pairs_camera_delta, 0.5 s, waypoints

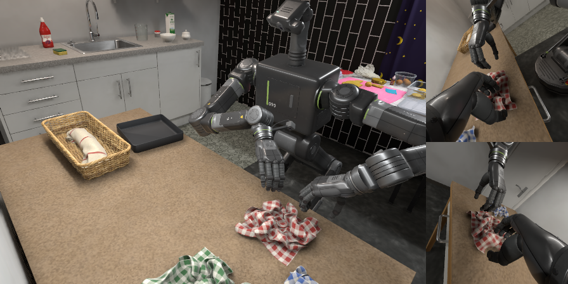R 187 130 845, 0 98 18, 14 18 -97, 45, tips 15 17 125, 21 77 125, 4 77 125, -13 78 121, -28 80 110. L 295 184 753, -5 86 51, 81 33 -48, 50, tips 15 -14 124, 21 -79 125, 4 -80 126, -12 -80 122, -28 -82 109. Base. Camera 603, 4 -87 -50

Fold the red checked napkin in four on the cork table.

R: position x=+10 y=+9 z=-4 rotation rx=-0.3 ry=-0.3 rz=-0.5 thumb thumb_x=+0 thumb_y=-1 thumb_z=+0 index index_x=+0 index_y=+0 index_z=+0 middle middle_x=+0 middle_y=+0 middle_z=+0 ring ring_x=+0 ring_y=+0 ring_z=+0 little little_x=+0 little_y=+0 little_z=+0 | L: position x=+3 y=+1 z=+4 rotation rx=-0.1 ry=+0.3 rz=+0.2 grip=-1 thumb thumb_x=+0 thumb_y=-1 thumb_z=+0 index index_x=+0 index_y=+1 index_z=+0 middle middle_x=+0 middle_y=+0 middle_z=+0 ring ring_x=+0 ring_y=+0 ring_z=+0 little little_x=+0 little_y=+0 little_z=+0 | base forward=+0 left=-1 turn_left=+0.0
